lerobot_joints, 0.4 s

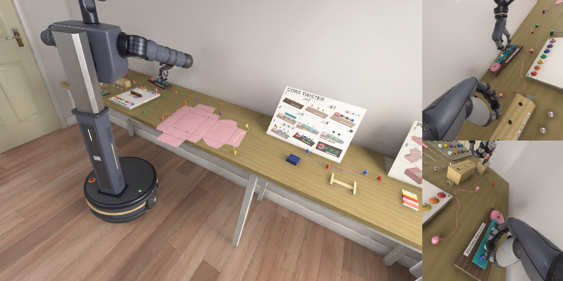R joints 66 38 -82 76 92 -45 -32, 603 -139 59, 0 0 -100, 48 88 0, 20, tips 14 29 124, 24 64 125, 7 64 125, -10 41 66, -21 39 60. L joints 69 57 -82 110 70 -47 10, 520 170 133, 1 0 -100, -70 71 -1, 19, tips 15 -30 125, 24 -63 125, 6 -64 126, -9 -41 62, -21 -39 57. Torso joints 731. Base. Camera -1022 -819 723, 80 12 -59, 20 -98 8
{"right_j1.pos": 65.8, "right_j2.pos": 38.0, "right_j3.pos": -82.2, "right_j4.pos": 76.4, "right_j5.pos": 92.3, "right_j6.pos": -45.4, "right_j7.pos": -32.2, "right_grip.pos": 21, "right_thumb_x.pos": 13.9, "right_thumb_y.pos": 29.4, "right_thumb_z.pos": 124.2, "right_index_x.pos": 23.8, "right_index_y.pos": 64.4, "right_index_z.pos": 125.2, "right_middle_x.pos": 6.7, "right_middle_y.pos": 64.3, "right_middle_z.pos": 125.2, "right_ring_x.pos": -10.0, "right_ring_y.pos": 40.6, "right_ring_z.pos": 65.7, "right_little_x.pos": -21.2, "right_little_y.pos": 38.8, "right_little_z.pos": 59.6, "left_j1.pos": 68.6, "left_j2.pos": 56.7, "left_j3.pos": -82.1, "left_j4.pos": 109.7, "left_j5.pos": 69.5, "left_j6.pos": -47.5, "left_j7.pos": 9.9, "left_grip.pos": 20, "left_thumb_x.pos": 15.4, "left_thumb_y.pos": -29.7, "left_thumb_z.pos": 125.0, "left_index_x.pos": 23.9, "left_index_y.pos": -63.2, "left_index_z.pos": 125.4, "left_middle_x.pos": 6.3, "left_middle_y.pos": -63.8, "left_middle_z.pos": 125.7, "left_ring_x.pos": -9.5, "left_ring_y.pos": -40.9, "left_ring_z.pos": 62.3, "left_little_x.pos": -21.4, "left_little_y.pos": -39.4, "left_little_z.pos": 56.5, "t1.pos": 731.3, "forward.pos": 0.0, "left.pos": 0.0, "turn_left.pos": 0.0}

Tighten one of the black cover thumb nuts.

{"right_j1.pos": 63.8, "right_j2.pos": 40.4, "right_j3.pos": -83.6, "right_j4.pos": 89.9, "right_j5.pos": 52.3, "right_j6.pos": -45.9, "right_j7.pos": 30.0, "right_grip.pos": 1, "right_thumb_x.pos": 17.1, "right_thumb_y.pos": 45.7, "right_thumb_z.pos": 119.4, "right_index_x.pos": 22.8, "right_index_y.pos": 57.5, "right_index_z.pos": 123.3, "right_middle_x.pos": 5.5, "right_middle_y.pos": 55.3, "right_middle_z.pos": 122.0, "right_ring_x.pos": -10.0, "right_ring_y.pos": 40.6, "right_ring_z.pos": 61.7, "right_little_x.pos": -20.3, "right_little_y.pos": 39.3, "right_little_z.pos": 55.7, "left_j1.pos": 68.6, "left_j2.pos": 56.7, "left_j3.pos": -82.1, "left_j4.pos": 109.7, "left_j5.pos": 69.5, "left_j6.pos": -47.5, "left_j7.pos": 10.0, "left_grip.pos": 4, "left_thumb_x.pos": 15.1, "left_thumb_y.pos": -33.1, "left_thumb_z.pos": 123.5, "left_index_x.pos": 23.5, "left_index_y.pos": -61.6, "left_index_z.pos": 124.4, "left_middle_x.pos": 6.3, "left_middle_y.pos": -62.3, "left_middle_z.pos": 125.2, "left_ring_x.pos": -9.5, "left_ring_y.pos": -41.0, "left_ring_z.pos": 62.2, "left_little_x.pos": -21.3, "left_little_y.pos": -39.4, "left_little_z.pos": 56.4, "t1.pos": 731.0, "forward.pos": 0.0, "left.pos": 0.0, "turn_left.pos": 0.0}
